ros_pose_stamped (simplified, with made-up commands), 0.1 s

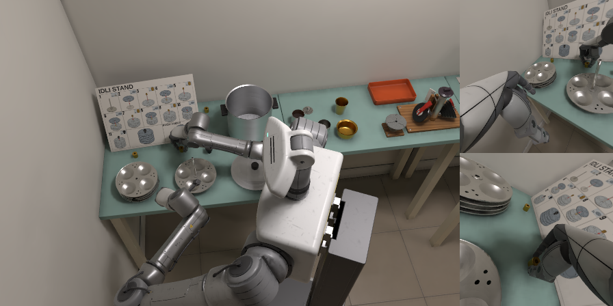R 647 -403 21, 0 1 -100, 100 -6 0, 8, tips 16 32 134, 17 66 136, 7 47 80, -11 43 71. L 510 -87 145, -4 -25 -97, -99 12 0, 61, tips 10 2 134, 16 -104 135, 7 -47 80, -11 -43 72. Base. Camera -28 572 1564, 24 -54 -81, -94 -35 -5
right_pose: {position: {x: 0.6472, y: -0.4026, z: 0.0213}, orientation: {x: -0.727, y: -0.687, z: -0.003, w: 0.002}}
right_gripper: {position: 0.0084}
right_thumb: {thumb_x: 0.0155, thumb_y: 0.0320, thumb_z: 0.1342}
right_index: {index_x: 0.0165, index_y: 0.0664, index_z: 0.1359}
right_middle: {middle_x: 0.0069, middle_y: 0.0467, middle_z: 0.0802}
right_ring: {ring_x: -0.0108, ring_y: 0.0434, ring_z: 0.0715}
left_pose: {position: {x: 0.5101, y: -0.0873, z: 0.1447}, orientation: {x: 0.656, y: -0.743, z: 0.084, w: 0.099}}
left_gripper: {position: 0.0608}
left_thumb: {thumb_x: 0.0101, thumb_y: 0.0016, thumb_z: 0.1335}
left_index: {index_x: 0.0161, index_y: -0.1037, index_z: 0.1353}
left_middle: {middle_x: 0.0066, middle_y: -0.0470, middle_z: 0.0804}
left_ring: {ring_x: -0.0110, ring_y: -0.0434, ring_z: 0.0716}
base: {forward: 0.0000, left: 0.0000, turn_left: 0.000}

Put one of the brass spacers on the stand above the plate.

right_pose: {position: {x: 0.6471, y: -0.4027, z: 0.0212}, orientation: {x: -0.727, y: -0.687, z: -0.002, w: 0.002}}
right_gripper: {position: 0.0000}
right_thumb: {thumb_x: 0.0155, thumb_y: 0.0375, thumb_z: 0.1327}
right_index: {index_x: 0.0175, index_y: 0.0595, index_z: 0.1334}
right_middle: {middle_x: 0.0069, middle_y: 0.0467, middle_z: 0.0782}
right_ring: {ring_x: -0.0108, ring_y: 0.0434, ring_z: 0.0695}
left_pose: {position: {x: 0.5101, y: -0.0875, z: 0.1446}, orientation: {x: 0.656, y: -0.743, z: 0.084, w: 0.099}}
left_gripper: {position: 0.0604}
left_thumb: {thumb_x: 0.0099, thumb_y: 0.0011, thumb_z: 0.1332}
left_index: {index_x: 0.0162, index_y: -0.1039, index_z: 0.1353}
left_middle: {middle_x: 0.0066, middle_y: -0.0470, middle_z: 0.0811}
left_ring: {ring_x: -0.0110, ring_y: -0.0434, ring_z: 0.0721}
